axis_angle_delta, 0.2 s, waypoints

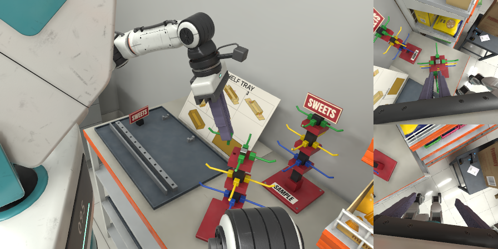R 334 -134 276, 0 0 -100, -17 -98 0, 128. L 448 273 342, 32 -18 -93, -49 -87 0, 13. Base. Camera 239 -263 763, 16 80 -58, 99 -17 4

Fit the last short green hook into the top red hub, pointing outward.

right position: 0.0 0.0 0.0; rotation: 0.88 0.47 0.06 0.1
left position: 1.2 -1.9 0.2; rotation: 0.00 0.00 -1.00 3.0; gripper: 0.0
base: 0.0 0.0 0.0
